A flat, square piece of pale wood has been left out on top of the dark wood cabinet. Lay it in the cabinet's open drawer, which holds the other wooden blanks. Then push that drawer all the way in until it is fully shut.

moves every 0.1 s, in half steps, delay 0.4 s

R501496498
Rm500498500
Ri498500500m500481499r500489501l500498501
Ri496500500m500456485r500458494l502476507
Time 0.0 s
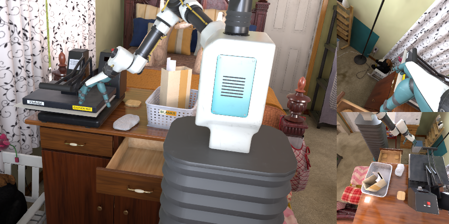C522 R435623583500600500401500515096t515488623i521606624m504606625r487607622l472604602e517519594

Ri495500500m502444462r502436467l506446496
Rm502457456r503448447l507438468
Ri498500500m502481468r502475456l504461454
Rl502488462
Rm500499494
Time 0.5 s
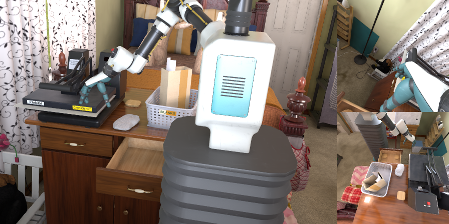C522 R435623584500600500401500515087t515488623i518605624m504574618r487579621l473590608e517519594

Rm500500495r500501495l501500494
R505496507503500503500l500500498
R510496525506500502500
R518496550510500503500
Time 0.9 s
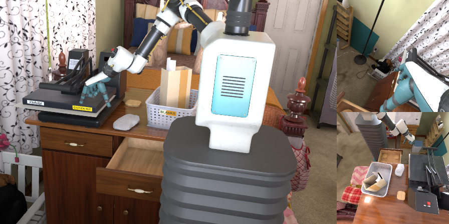C522 R435623584500600500401500516072t515488623i516605624m506544579r490539571l478539563e517519594

R524494570516502506500
R530496586519502506500
R533496591517502504500
R533496594516504500500
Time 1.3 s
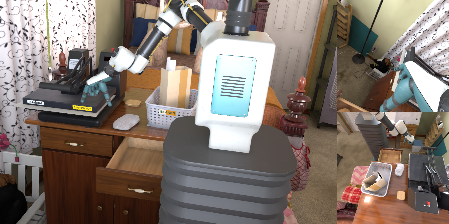C522 R436623587499600502401499515072t515488623i516605624m506544574r490540567l478539560e519520595

R533498594514506499500
R533500594515506497500
R535500595515506495500
R535500595514506493500
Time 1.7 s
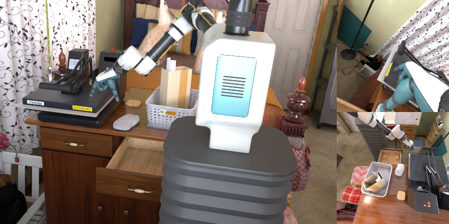C522 R442623606496599514402493516072t515488623i516605624m506544574r490540567l478539560e532528602

R533502594512506492500
R533504594512506489500
R533504594512508486500
R533504594512510486500
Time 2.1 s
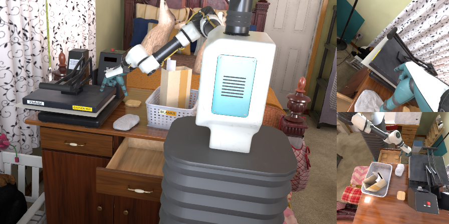C522 R449623627499597524402494520072t515488623i516605624m506544574r490540567l478539560e543536606

R531504590510510485500
R531504581510508485500
R525504569510508485500
R521502555509508487500
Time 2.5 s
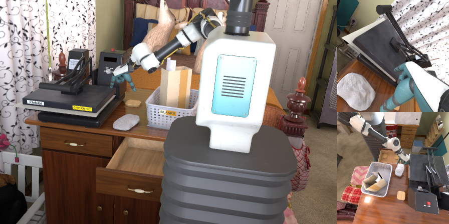C522 R457625648509595531403500525072t515488623i516605624m506544574r490540567l478539560e544538606

R516500543508506491500
R510498525504504495500
hold
hold
